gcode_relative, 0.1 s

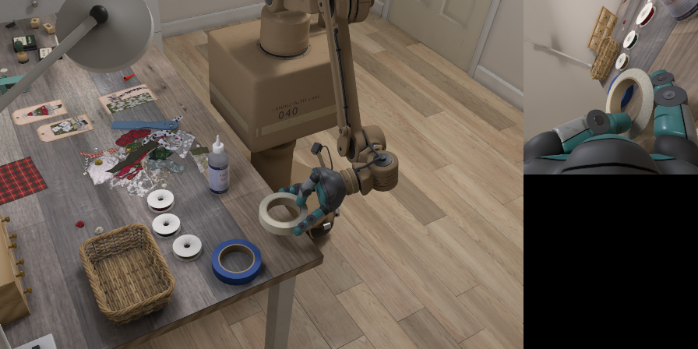R 603 -315 117, -25 -94 -22, 6 21 -98, 83, tips 0 17 94, 59 34 124, -62 36 124. Camera 1290 -807 965, -63 38 -68, 48 88 3

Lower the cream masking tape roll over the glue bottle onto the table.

G91 G1 X-4.0 Y-1.2 Z22.6 A-0.1 B0.0 C-0.7 S68.1
